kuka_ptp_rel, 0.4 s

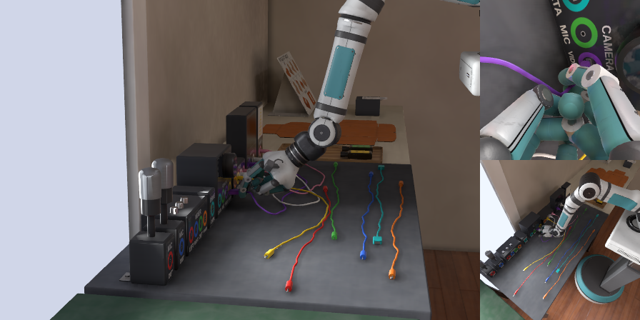R joints -26 67 98 33 -36 61, 685 210 33, 75 0 -66, 21 -95 23, 24, tips 0 24 114, 11 -4 146, 6 11 146, 19 -14 93, 24 8 72. Torso joints 813. Base. Camera 360 1984 519, 19 -96 -21, -98 -19 0

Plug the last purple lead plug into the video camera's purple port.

PTP_REL {A1 0.08, A2 0.17, A3 -0.30, A4 0.01, A5 0.15, A6 -0.10}
GRIP(34.6)
SET_index({index_x 3.6, index_y 0.9, index_z 1.3})
SET_middle({middle_x 6.0, middle_y 1.0, middle_z 1.8})
